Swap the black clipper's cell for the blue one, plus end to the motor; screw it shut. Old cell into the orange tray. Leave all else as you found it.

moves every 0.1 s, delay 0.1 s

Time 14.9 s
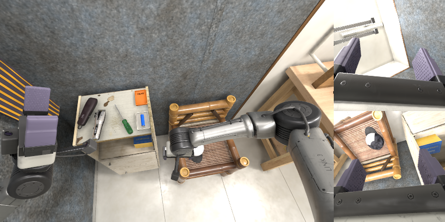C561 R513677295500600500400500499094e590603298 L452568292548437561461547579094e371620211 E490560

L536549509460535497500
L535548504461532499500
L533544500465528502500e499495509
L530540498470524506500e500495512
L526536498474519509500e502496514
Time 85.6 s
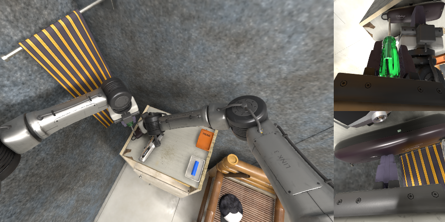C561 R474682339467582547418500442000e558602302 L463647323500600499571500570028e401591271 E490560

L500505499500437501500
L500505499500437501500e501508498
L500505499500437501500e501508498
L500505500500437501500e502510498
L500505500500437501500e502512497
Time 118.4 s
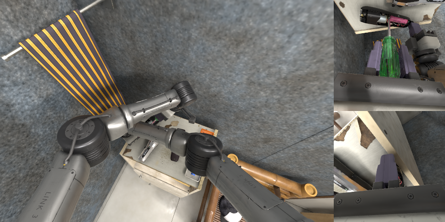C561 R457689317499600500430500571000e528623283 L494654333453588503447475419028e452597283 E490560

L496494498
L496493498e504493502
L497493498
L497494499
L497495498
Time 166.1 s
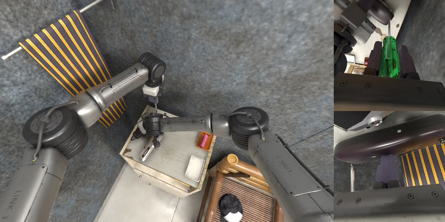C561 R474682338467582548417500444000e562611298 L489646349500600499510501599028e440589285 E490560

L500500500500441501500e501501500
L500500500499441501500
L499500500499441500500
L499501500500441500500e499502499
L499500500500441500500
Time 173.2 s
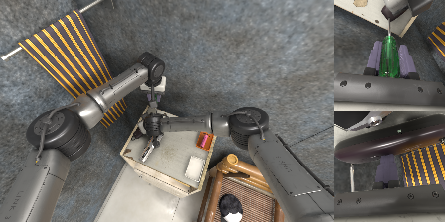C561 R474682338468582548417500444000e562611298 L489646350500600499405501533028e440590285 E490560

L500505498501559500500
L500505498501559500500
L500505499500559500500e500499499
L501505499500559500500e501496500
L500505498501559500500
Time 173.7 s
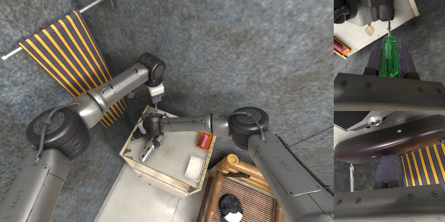C561 R474682338468582548417500444000e562611298 L489646350501600499481501598028e440589285 E490560

L500505498501559500500
L500505498501560500500
L500505498500559500500
L500505498501559500500e499497501
L499505498501556500500
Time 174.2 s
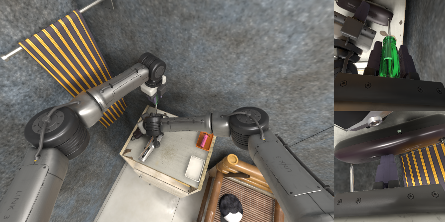C561 R474682338468582548417500444000e562611298 L489646349500600500582500558028e440588285 E490560

L499505498500537500500
hold
L500505499500503500500
hold
hold
L500502498
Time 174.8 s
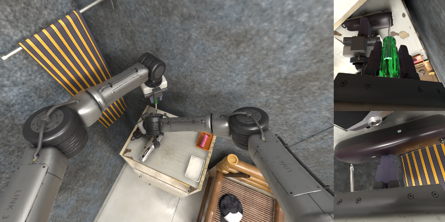C561 R474682338468582548417500444000e562611298 L489646349500600499592500539028e440588285 E490560

L500500498500497500500
L500499499500477500500
L500499500500455500500
L500500501499444500500
L500500501499441500500e502500500
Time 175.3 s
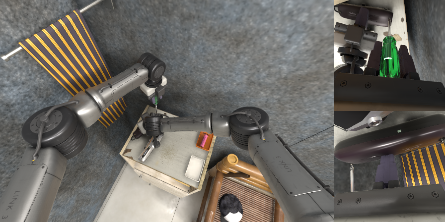C561 R474682338467582548417500444000e562611298 L489646349501600500559500580028e439589285 E490560

L501500500500441501500
L500500500500441501500
L500500500499441500500
L499500500499441500500e500499500
L500500500500441501500
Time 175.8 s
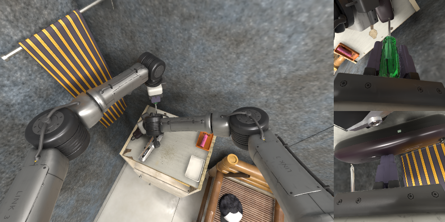C561 R474682338467582548417500444000e562611298 L489646350500600500448501586028e440589285 E490560

L499500500500441501500
L500501500499441500500
L499501500499441500500
L500500499500441500500e499502500
L499500499500441500500
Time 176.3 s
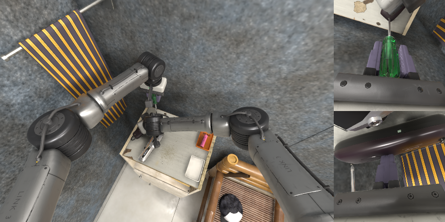C561 R474682338467582548417500444000e562611298 L488646350500600499400500507028e440591284 E490560

L499500499500441500500
L499501499500441500500e499504500
L500501499500441501500
L500501499499445500500
L500503499500465500500
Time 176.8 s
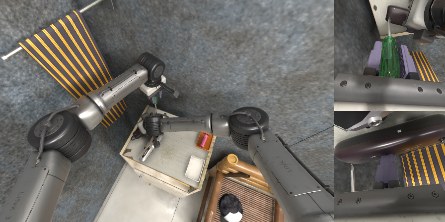C561 R474682338467582548417500444000e562611298 L488646350500600500445500417028e440593284 E490560

L499505499
L500505499500502500500
L500505499500511500500
L500505499500529500500e500496501
L500505499500547500500
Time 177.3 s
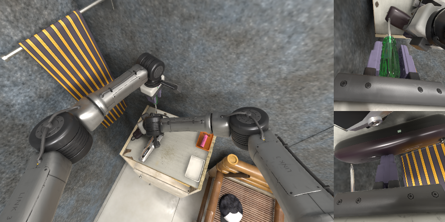C561 R474682338468582548417500444000e562611298 L488646350501600500439500421028e440593284 E490560

L500505500500557500500
L501505499500559500500
L501505499501559500500
L501505499501559500500e501498501
L500505499500559500500e500496500
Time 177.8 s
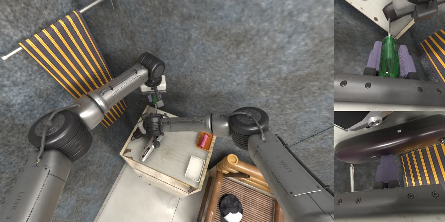C561 R474682338468582548417500444000e562611298 L489646350500600499401501512028e440591284 E490560

L500505499500559500500e500496500
L501505498501560500500
L501505498501560500500
L501505498501559500500
L500505498500559500500
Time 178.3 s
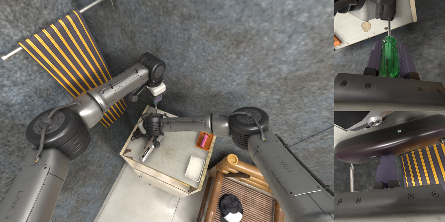C561 R474682338468582548417500444000e562611298 L489646350500600499461501592028e440590285 E490560

L500505498500559500500e500498500
L500505498500560500500e500497500
L500505498500559500500e500498500
L500505498501559500500e498499500
L499505498501560500500
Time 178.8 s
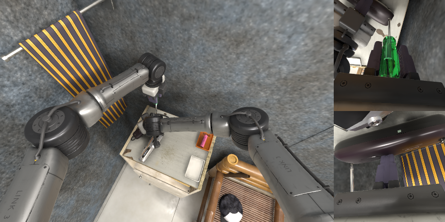C561 R474682338467582548417500444000e562611298 L489646349500600499560500580028e440588285 E490560

L499505498500556500500
L499505498500536500500
hold
hold
L500505499500501500500
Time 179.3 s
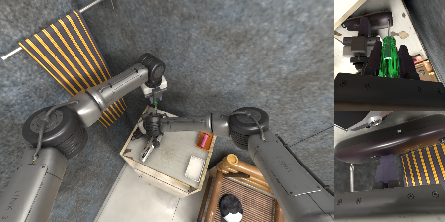C561 R474682338467582548417500444000e562611298 L489646349500600499592500539028e439588285 E490560

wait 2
L500502499
L500500499500497500500
L500499499500477500500
L500499499500456501500e500499500
L500500500500444501500
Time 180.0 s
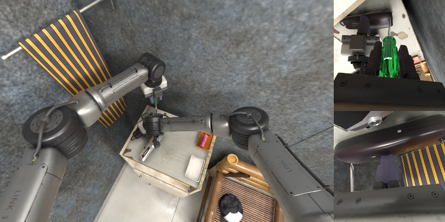C561 R474682338467582548417500444000e562611298 L489646349500600500581500558028e439588285 E490560

L500500501499441500500
L500500501499441500500e502501500
L500500500500441501500
L500500500500441501500
L500500500500441500500e501500501
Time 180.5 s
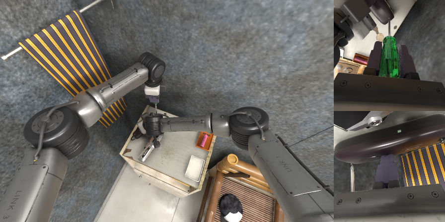C561 R474682338467582548417500444000e562611298 L489646350500600500478500598028e440589285 E490560

L500500500499441500500
L499500500499441500500
L499501500500441500500
L499501500500441501500
L500500499500441500500e500502501
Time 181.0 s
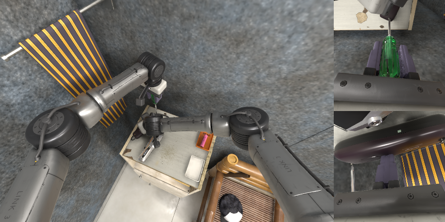C561 R474682338467582548417500444000e562611298 L488646350500600500407500538028e440591284 E490560

L500500499500441500500
L499500499500441500500
L499501499499441500500e499502499
L499501499499441500500
L500501499500445501500
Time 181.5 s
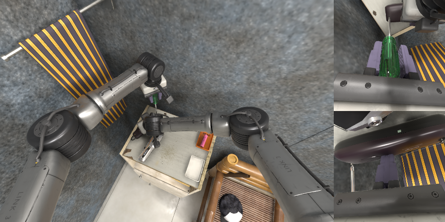C561 R474682338467582548417500444000e562611298 L488646350501600499422500437028e440592284 E490560

L500503499500465501500
L500505499
L499505499500501500500
L500505499500510500500
L500505499500529500500
